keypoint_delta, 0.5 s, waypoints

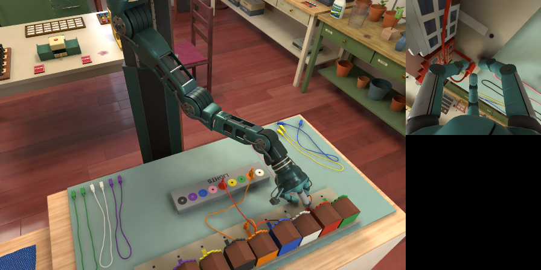R 324 810 534, 50 86 -8, -26 24 94, 24, tips 0 -20 152, 18 10 152, -18 10 152. Base. Camera 1708, 0 70 72, 100 0 0

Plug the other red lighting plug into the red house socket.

R502502506503495494506497484t500500500i500500500m499501500 B500500500
